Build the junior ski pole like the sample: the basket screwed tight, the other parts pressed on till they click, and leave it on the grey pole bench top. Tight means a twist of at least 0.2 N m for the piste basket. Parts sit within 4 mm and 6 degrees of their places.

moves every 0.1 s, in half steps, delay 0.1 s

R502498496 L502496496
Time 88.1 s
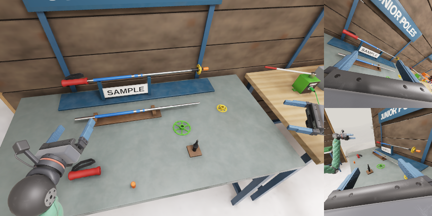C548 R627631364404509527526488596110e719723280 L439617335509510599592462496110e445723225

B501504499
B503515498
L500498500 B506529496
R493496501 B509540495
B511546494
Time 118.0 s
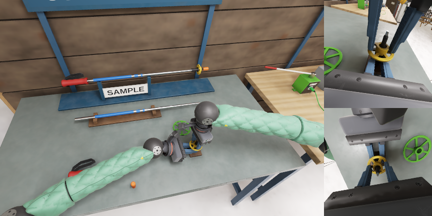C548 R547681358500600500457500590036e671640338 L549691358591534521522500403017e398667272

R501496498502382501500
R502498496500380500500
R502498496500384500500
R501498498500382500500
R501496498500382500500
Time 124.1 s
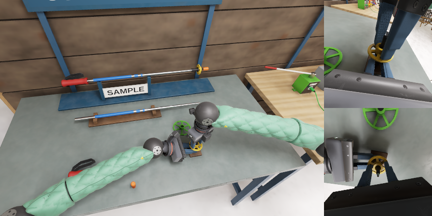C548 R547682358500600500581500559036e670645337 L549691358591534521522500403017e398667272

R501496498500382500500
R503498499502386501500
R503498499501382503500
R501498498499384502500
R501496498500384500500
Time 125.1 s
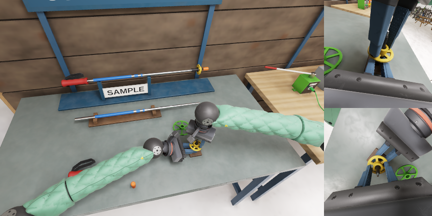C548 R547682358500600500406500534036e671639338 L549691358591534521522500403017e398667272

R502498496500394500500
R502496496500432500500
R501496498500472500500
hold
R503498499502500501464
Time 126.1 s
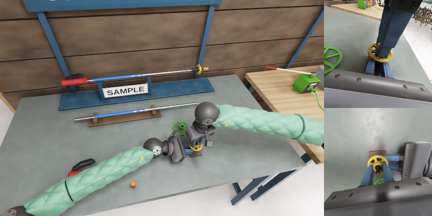C548 R547682358500600500407500463026e671637338 L549691358591535521522500403017e398667272

R501496498500508500500
R501496498500544500500
R501496498500584500500
R502498496500606500500
R502498496500610500500
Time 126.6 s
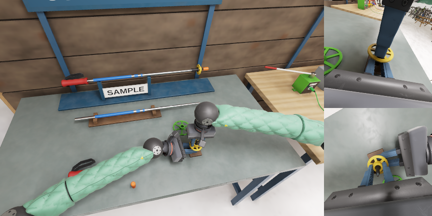C548 R547682358500600500400500502025e671638338 L549691358592534521522500403017e398667272

R501498498500612500500
R501498498500614500500
R501498498500612500500
R501498498500612500500
R501498498500614500500
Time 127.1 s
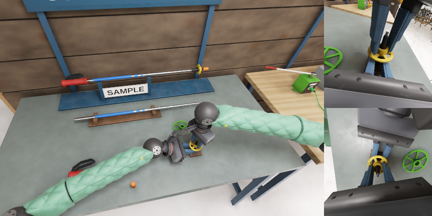C548 R547682358500600500447500585025e671640338 L549691358592534521522500403017e398667271

R501498498500612500500
R501498498500614500500
R501498498500612500500
R501498498500612500500
R501496498500610500500
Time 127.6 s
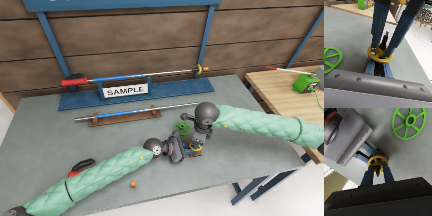C548 R547682358500600499542501591025e671643337 L549691358592534521522500403017e398667272

R500496500500612500500
R500496500500612500500
R500498500501612498500
R501498498501610498500
R501498498500590500500e496486503
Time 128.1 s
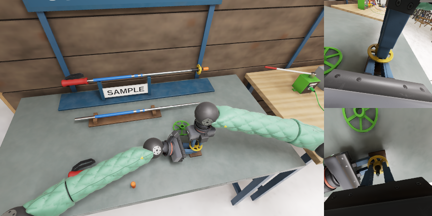C548 R547682358500600499599500515025e670646337 L549691358592534521522500403017e398667272

R503496499500574500500e498474504
R503496499500562500500
R503496499500558500500
R503496499500558500500
R503496499501556498500
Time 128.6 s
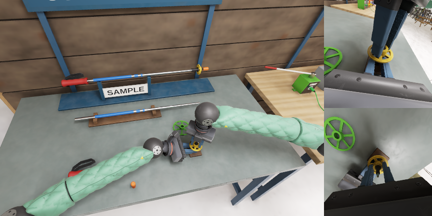C548 R547682358499600500589501455025e671644337 L549691358592534521522500402017e398667272

R501496498501538498500
R501496498
hold
hold
R501496498500502500517 L502498496500500500526
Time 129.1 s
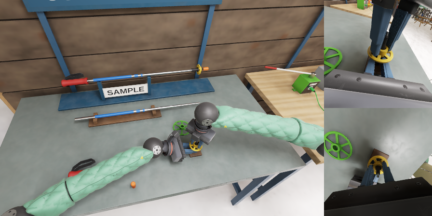C548 R547682358500600500578500437025e670644337 L549691358592534520522500402017e398667272

hold
hold
L503496499
R503492499 L498494499
R503484499 L491492496
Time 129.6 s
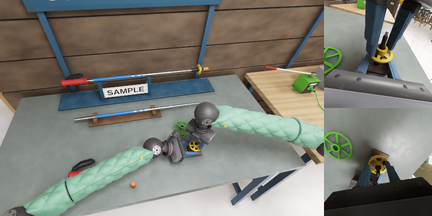C548 R547682358500600500577500436042e670644337 L549691358592534520521500402043e398667272

R502466496 L478488491
R500446496 L463482489
R494436490502494501500e488462507 L448474488
R480436481506488501500e482436509 L436466485501500503500
R462450464511478501500e470424512 L427456480499500506500
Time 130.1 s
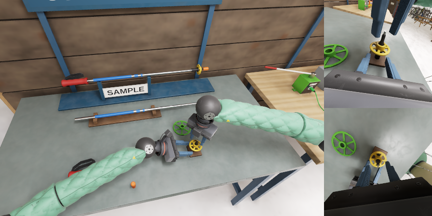C548 R546671357500600501579501438042e669638338 L540688356592534520522500402043e394664265

R439466446515466501500 L422440478498500508500
R424488432520456501500 L416434475497500512500
R414496425524450501500 L409430476497500516500
R410502421526448501500 L399442474498500519500
R407502417526448501500 L392458470498500519500
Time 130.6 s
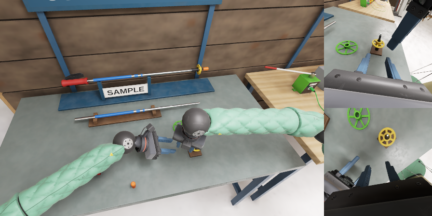C548 R528666342496599517595509470042e657625341 L518673351588544520522500402043e384648249

R409502418524448501500 L388478466495500520500
R405502416524448501500 L380488464495500520500
R404504418526448501500 L376496462495500520500
R404502418526448501500 L375500464495500520500
R410508423526448501500 L375500464495500520500
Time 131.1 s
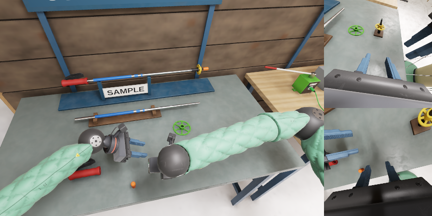C548 R504668321484593534598510517042e634621343 L487669342579559518522500403043e379629227

R417520438524448501500e417490493 L375498464495502520500
R431534458522452500500e441498494 L378498463496502518500e501454438
R448546479521456501500e458512495 L375498464497500521500
R467550495517464502500e483522498 L378504463497500521500
R482538505511476501500e496518500 L381508465497500521500e507462457
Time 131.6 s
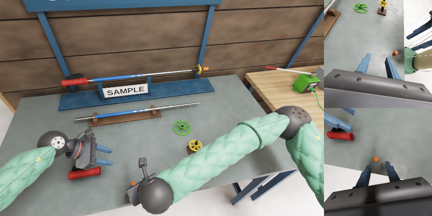C548 R485676310468585542582502558042e616618341 L454670333568572516522501402043e379613207

R493524505506486501500 L393522468496500518500
L408530473496500518500
L433538479496500513500
L461530488497500510500
L483518494
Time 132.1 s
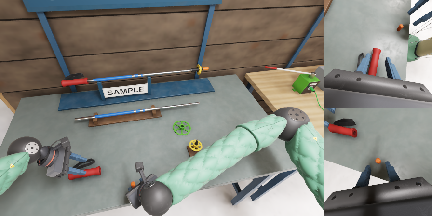C548 R483681311464583543576500565042e616620342 L432676326558580513522500402043e381604197

L495506497
hold
hold
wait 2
R500502500 L505502498
R498508504 L509506500
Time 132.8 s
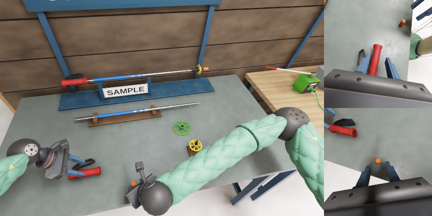C548 R483681311464583543576500565042e616620342 L429679326556582513522500402043e381604197

R495516506 L514516502
R491522509 L517524506499502502500
R487532514 L520536505
R485536517 L520540505
R487534514 L514538502
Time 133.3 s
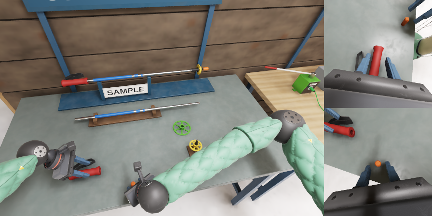C548 R480688314464583543576500565042e615623342 L433686327556582512521500402043e380606200

R490528511 L509532500
R495518506 L504522500
R497510505 L503514499
R499502502
hold
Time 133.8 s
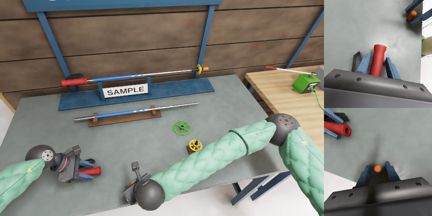C548 R478693317464583543576500565042e613628341 L434693328556582512521500402043e380608203

hold
R501496498500498500460 L501496498500500500460
R501496498500498500460 L501496498500500500460
R503498499500500500461 L503496499502500501460
L503496499502500501465
hold
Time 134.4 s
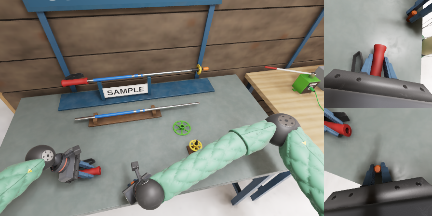C548 R478694317463583542576500565018e613628341 L434694328556582512521500402030e380608203

hold
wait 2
R502488496e494494499 L501488498e498510508
R502478496e494488499 L501476498e499508506
R503458499e496480498 L501456498e499504497
R506442501e504472500 L497440501
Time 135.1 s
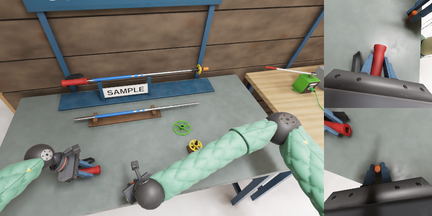C548 R478692317464583542576500565018e613626341 L434692328556582513521501402029e380608202

R520432510502504501500 L486434515498500499500
R539432521502508501500 L473442533
R564442538500512500500 L454458558
R584452552500516500500 L436474578
R597462560500518500500e589478503 L426486589
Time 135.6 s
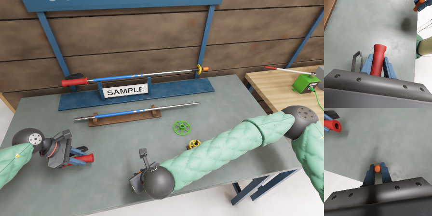C548 R488676323466583545580500560018e621618342 L426678337556582512521500402029e379611205

R604464561500518500500e596480500 L420492592
R605464562500520500500e597482496 L419494594
R609464564500520500500e597490492 L415496597
R605466562500520500500e595486488 L419494594
R609468564500520500500 L418496596
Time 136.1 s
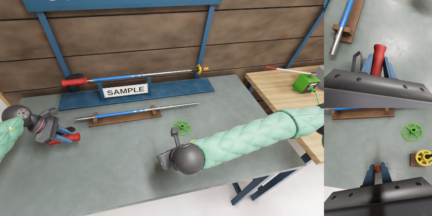C548 R514667339474583550589500546018e648612342 L405677361557582512521499402029e378627225

R607478563500520500500 L421504595
R607486563501520498500 L422512593
R597498556501518498500e574504480 L429520583
R582504546500516500500e560506482 L439524571
R558506532500510500500 L459518549
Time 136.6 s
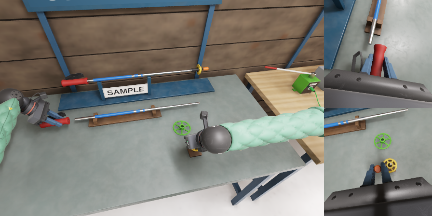C548 R538664354482583553595500532018e673610336 L387679383557581511521499402029e385643253

R539504521500506500500 L474512530
R519500507500504500500 L488504512
R507498499
hold
hold
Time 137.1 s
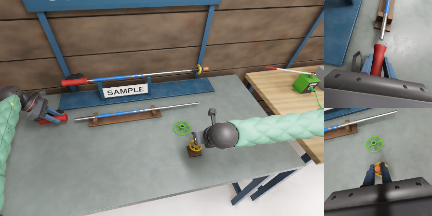C548 R546665360485583554597501526018e681611334 L380683391556582512521499402029e389647263

R502502501
R502506501
R502516501
R503522499501500498500
R503528499
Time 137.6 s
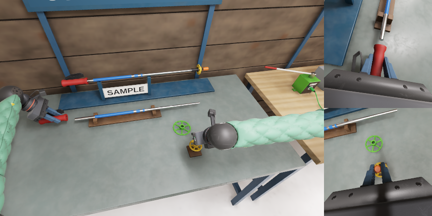C548 R547668360485583554597500526018e681613334 L380683391556582512521500402029e389647263

R501526498
R502524496
R502518496
R501512498
R503514499
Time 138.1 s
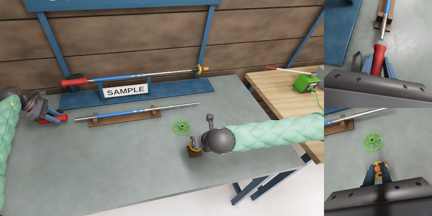C548 R546673360486582555597500526018e680616335 L380682390556582512521500402029e389647263

hold
hold
hold
hold
R500518500
R500522500
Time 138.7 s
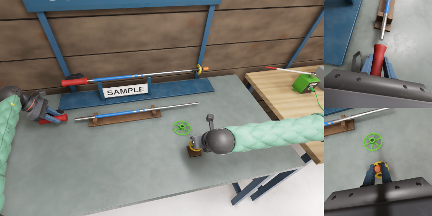C548 R546673360485582555597500526018e680617335 L380683391556582512521500402029e389647264

hold
hold
R502520501
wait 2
R502514501e494506504
R500506500e494502504
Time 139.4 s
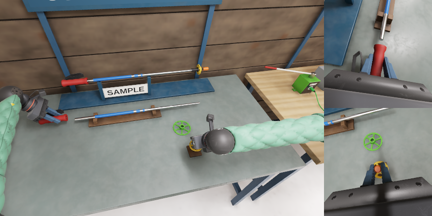C548 R547674360485582555597500526018e680617335 L380683391556582512521500402029e389647264

R501492498e492496503
R501472498e495490502
R503452499499500502500e498482499
R506440501498502504500e502474496
R514450511493508505500e506490496
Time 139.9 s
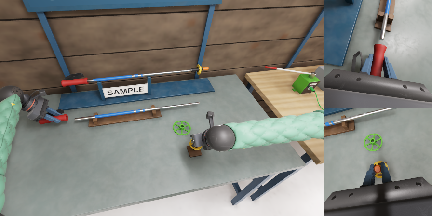C548 R546669360486583553597500526018e680613334 L380683391556582512521499402029e389647263

R523464527484514510500e516506494
R534486545475520515500
R542498560468528520500
R546506566465532523500
R548504570464532525500
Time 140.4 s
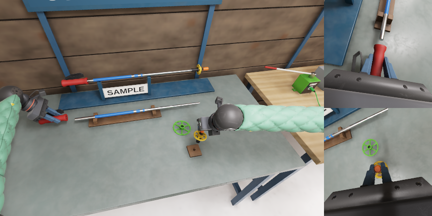C548 R551663367484589543598511514018e687615332 L380683391556582512521500402029e389647263

R547506572461532526500
R549506573461534526500
R547506572462534524500
R547506572462534524500e503540499
R546506571462534524500
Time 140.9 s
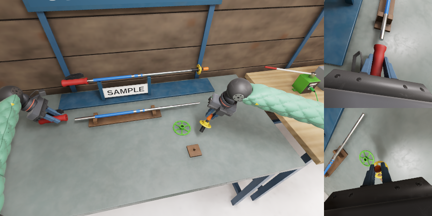C548 R563665386473595518593530478018e695627329 L380683391556582512521500402029e389647263

R547502574462534524500
R547504574462534524500
R544502575462534524500
R546504575461534526500
R546502575462534524500
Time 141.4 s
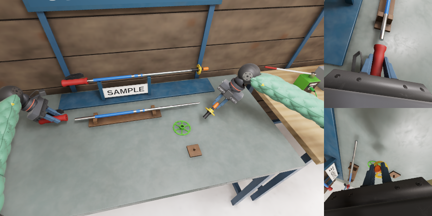C548 R576667407454588494571533438018e696636328 L380683391556582512521500402029e389647263

R546500575462534524500
R544498575464532525500
R541504571464532525500
R536508568462534524500
R523514553465530521500
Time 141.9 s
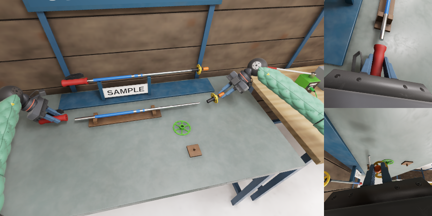C548 R586667425435574483546521414018e691644330 L380683391556582512521500402029e389647263

R513518537471526519500
R501518516480520515500
R498516504487512509500
R498508499494506504500
hold
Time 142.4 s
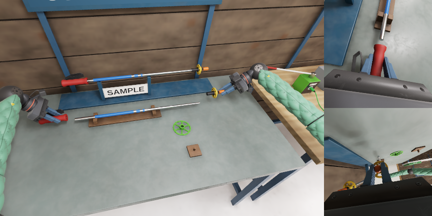C548 R589673436420557482522501403018e687651330 L380683391556582512521500402029e389647263

hold
R502496496
hold
R502502496 L504498497
R499512497 L505500498
R497528496499500502500 L508506497
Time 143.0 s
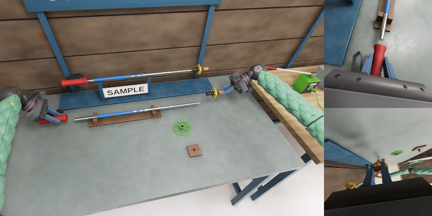C548 R589673436419556482521500402018e687652330 L380683391556582512521500402029e389647263

R495542496 L510512498
R494552495 L512516499
R492550494 L516516499
R488542492 L520512501
R484530492 L521508502
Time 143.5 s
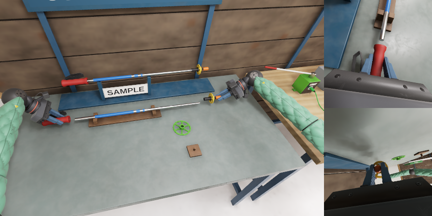C548 R587684436419556482521500402018e686658330 L383687391556582512521499402029e389648262

R481514493 L523502502
R478506491 L526498501
R478498491 L528496502
R478496491 L528494502
R478496494 L525494503
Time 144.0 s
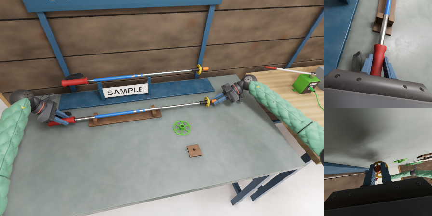C548 R582689434419556482522500402018e683660330 L388689392556582512521500402029e389649262

R481496493 L521494503
R487496494 L515496501
R493496497 L510496498
hold
L504494497
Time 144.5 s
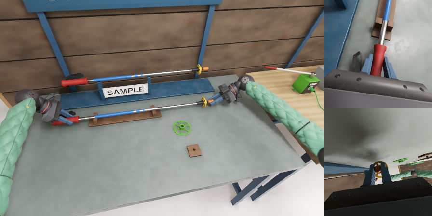C548 R577689433419556482521500402018e682660330 L393689393556582512521500402029e389649262

R502496496
hold
L503496499
R493496497 L509496500
R483496494 L519496502
R478496491 L523494502
